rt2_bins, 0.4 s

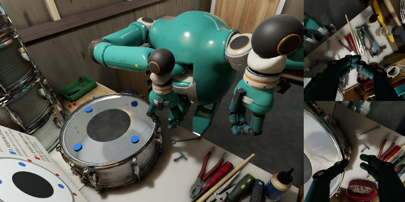R 402 125 937, -1 0 -100, -45 89 1, 27, tips 0 -22 146, 12 21 147, -12 21 147. L 370 349 1028, 1 1 -100, 61 80 1, 0, tips 0 -1 139, 12 7 141, -12 0 145. Base. Camera 718 385 1378, -55 -54 -64, -65 75 -7

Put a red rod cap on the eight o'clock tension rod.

0 133 78 153 128 127 132 202 128 128 128 128 128 128 128 128 128 128 128 128 128 128 128 255 128 128 128 128 128 128 128 128 128 128 128 128
